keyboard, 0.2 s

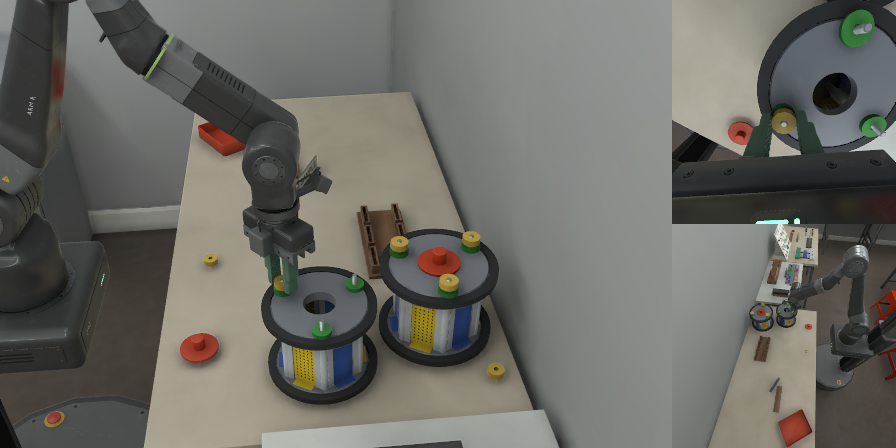R -99 742 869, 0 100 0, 72 -1 -70, 27. Base. Camera 903, -1 59 81, 100 2 0

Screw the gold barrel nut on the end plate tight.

> e21 z11
